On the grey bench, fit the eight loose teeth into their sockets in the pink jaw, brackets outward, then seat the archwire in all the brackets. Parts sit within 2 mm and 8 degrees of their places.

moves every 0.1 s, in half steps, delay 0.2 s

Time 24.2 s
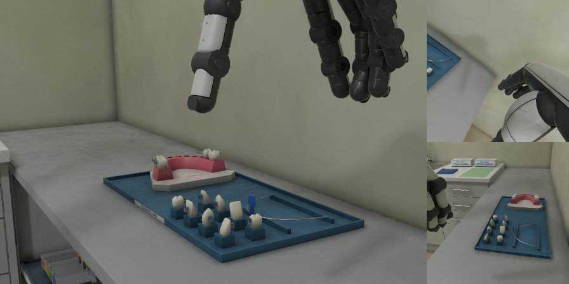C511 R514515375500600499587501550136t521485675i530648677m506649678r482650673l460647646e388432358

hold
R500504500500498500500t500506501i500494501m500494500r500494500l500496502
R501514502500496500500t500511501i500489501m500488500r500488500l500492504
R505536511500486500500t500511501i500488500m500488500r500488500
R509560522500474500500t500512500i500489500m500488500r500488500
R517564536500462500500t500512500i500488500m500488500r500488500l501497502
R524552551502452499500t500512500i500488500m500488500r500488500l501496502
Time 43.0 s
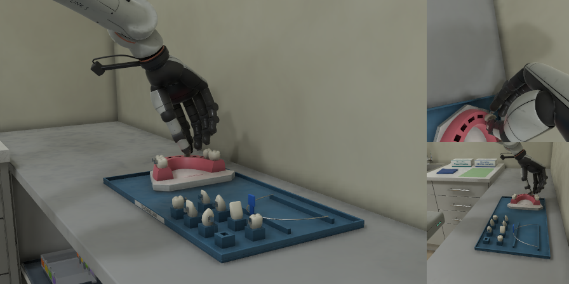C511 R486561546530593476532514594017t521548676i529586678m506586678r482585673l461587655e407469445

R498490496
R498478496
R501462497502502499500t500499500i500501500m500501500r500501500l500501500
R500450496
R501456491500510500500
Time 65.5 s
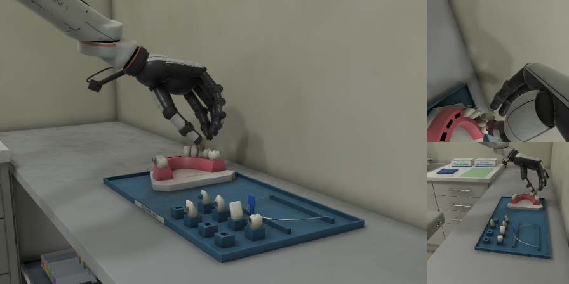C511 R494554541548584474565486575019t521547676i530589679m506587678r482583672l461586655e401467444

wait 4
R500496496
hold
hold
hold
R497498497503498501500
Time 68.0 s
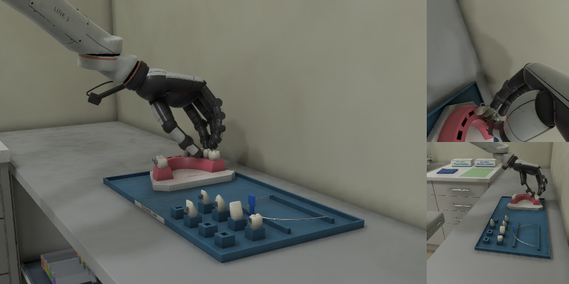C511 R493561541548584475564485575019t521547676i530589679m506587678r482583672l461586655e401468445

Rt500501500i500499500
Rt500499500i500501500m500501500r500501500l500501500
R500498496i500501500m500502500r500502500l500502500
Rt500498500i500502500m500503500r500503500l500503500
Rt500497500i500503500m500503500r500503500l500503500
Rt500496500i500504500m500503500r500504500l500503500
Ri500502500r500507500l500507500
Rt501498500i500500499
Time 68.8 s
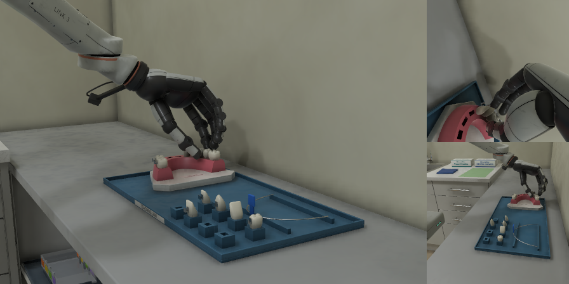C511 R493561541548584475564485575025t521545677i530591679m505590678r482586672l461589655e401468445

hold
Rt500498500i500501500m500502500r500503500l500503500
R499496498t500498500i500501500r500502500l500502500
R499494498t500498500
R499484498
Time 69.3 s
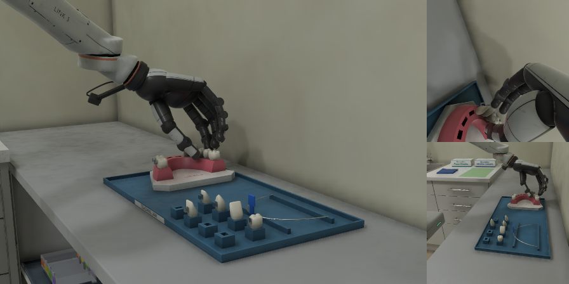C511 R493561541548584475564485575031t521541677i530594678m505593678r482594672l461597655e401468445

R498472496t500503500i500497500m500497500r500498500l500497500
R498454496t500502500i500499500m501500500r500496500l500496500
R501446491t501506499i500498500m500499500r500496500
R503460475503504501500t500499500i500501500
R505484456503510501500t500503500i500498500m500499500
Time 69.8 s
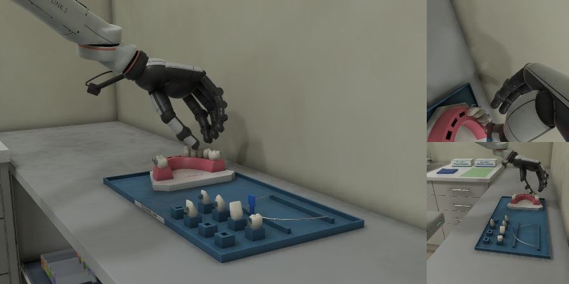C511 R493552541548584475564485575028t521543676i530592678m506593678r482591672l461594655e400466442

R507494430503516501500t500500501m500498500
R510496405504520500500t500501500i500499500m500499500
R514496388504522498500t500504499i500497500m500498500
R515498381502524499500t499500500i500499500m500498500
R514498379503524501500t500499500
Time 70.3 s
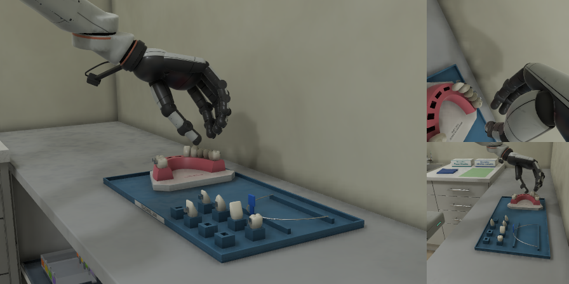C511 R495550523545585473573483566025t522544677i530590678m506591678r482590672l461593655e397462433

R515498376503524501500
R514498375502524499500t500499500
R515498376502524499500
R515498381502524499500
R514498388501524497500
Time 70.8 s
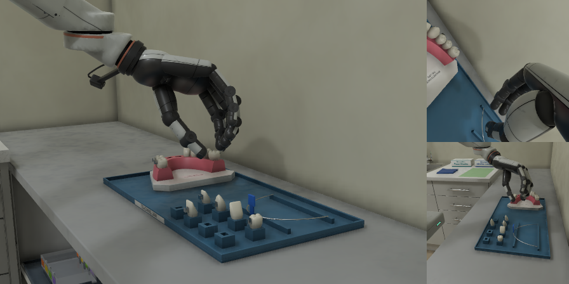C511 R498550490539586468585480548024t521544676i530589678m506589678r482590672l461593655e390458417

R509500409501520497500
R509506433500516500500
R506522458500512500500
R502536480
R501534493497502499500
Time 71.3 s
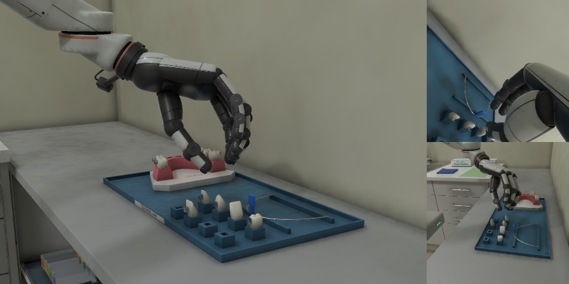C511 R501552465533587464592478531024t521544676i530589678m506589678r482590672l461593655e384457408

R499524498
hold
R500502500
hold
R499500498
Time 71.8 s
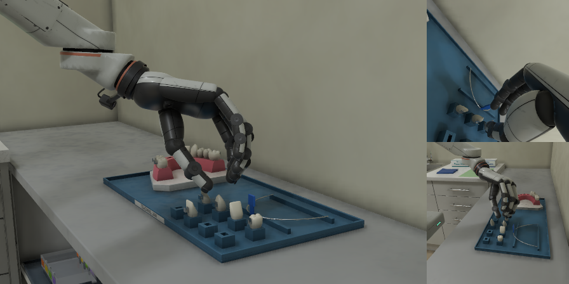C511 R501558464533587463593478530024t521544676i530589678m506589678r482590672l461593655e386457410

R499500498
R499506498
R499512498
R499520498
R499522498
R497524499
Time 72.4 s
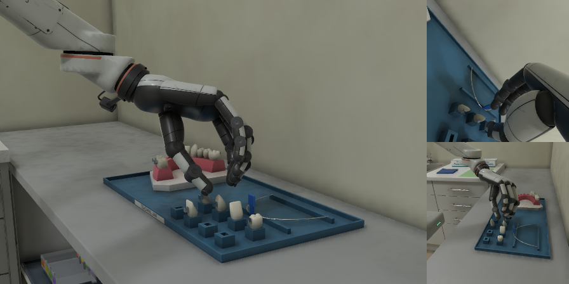C511 R501560464533587463593478530024t521544676i530589678m506589678r482590672l461593655e387457411

R497522499
R499516498
R501510497
R501506497
R499502498t500502500i500498500m500498500r500498500l500497500
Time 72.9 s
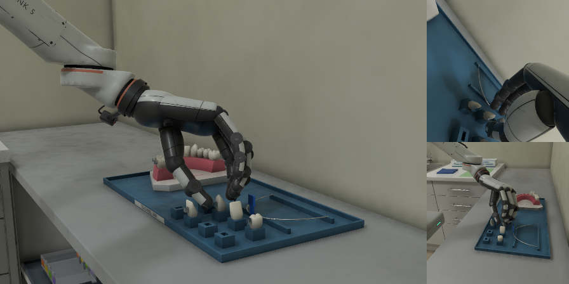C511 R501566464533587463593478530024t521544676i530589678m506589678r482590672l461593655e389457414

R497500499t500503500m500499500
R497500497t500501500m500498500
R497500497t500501500m500499500r500497500l500498500
R495498498t500504499i500498500m500499500
R497498497m500499500
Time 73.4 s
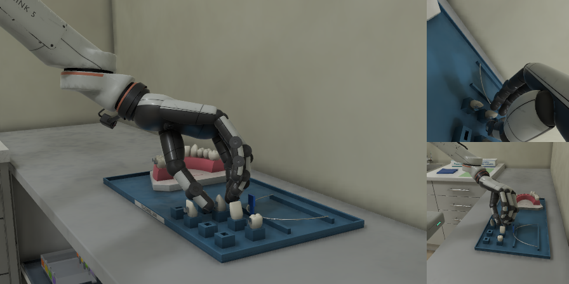C511 R501567464533587463593478530020t521546676i530587678m506587678r482588672l461590655e389457414

Rt500499500i500499500m500500501
Rt500502500i500498500m500499500r500496500l500496500
Ri500498499
Rt500504499i500498499m500498499l500496500
Ri500498499r500498500
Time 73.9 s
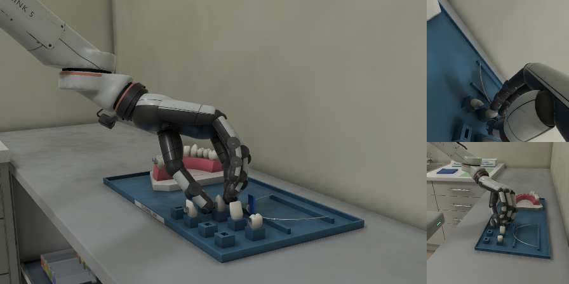C511 R500567464533587463593478530017t521548676i530586678m506587678r482585672l460588655e389457413

R499496498
R499494498
R499490498i500497500
R500484500
R500478500i500497499
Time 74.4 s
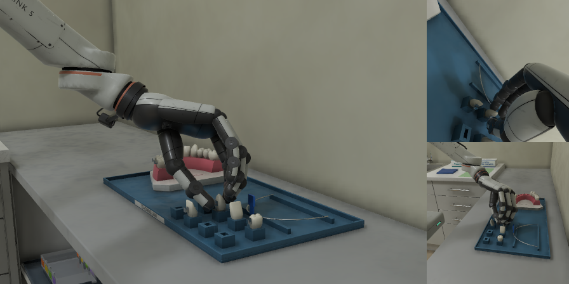C511 R500566464533587463593478530014t521550676i530586678m506585677r482581672l460584655e389457413

R499474498l501499500
R499472498
R500470500t501503500
R500474500
R499478498
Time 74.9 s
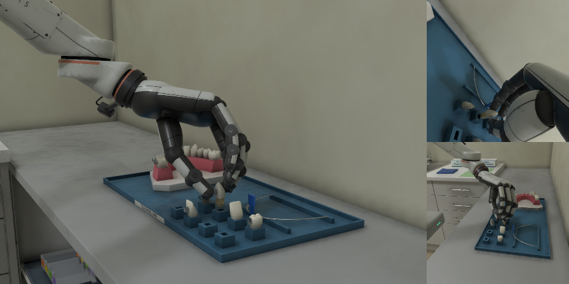C511 R500561464533587463593478530014t521550676i530585678m506585677r482581672l461583655e386457411

R499488498m500499500
R499494498i499497499r500499500
hold
Ri500496499
R500498500
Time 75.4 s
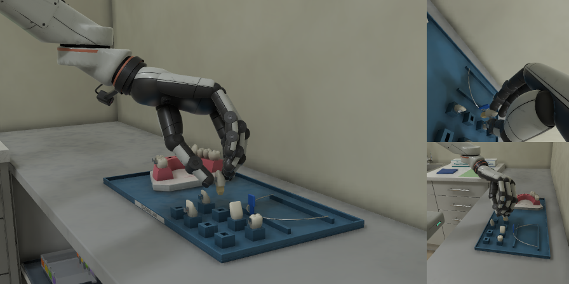C511 R500556464533587463593478530013t521550676i530586678m506584677r482580672l461583655e385457409

R499486503
R496474510500504500500
R487464531500512500500
R477466553500518500500
R466478579500524500500
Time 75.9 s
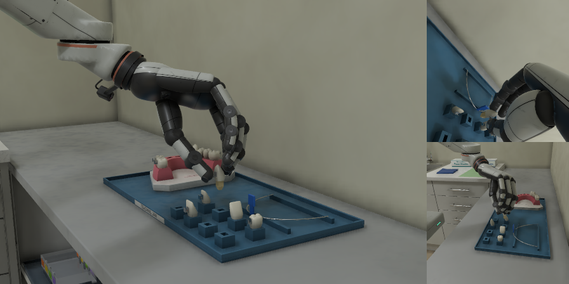C511 R500553465533587463593478529013t521550676i530585678m506584677r482580672l461583655e384457409

R459494598501528502500
R455502610499530503500
R452502613499530503500
R451504614501530502500
R453502611501532502500
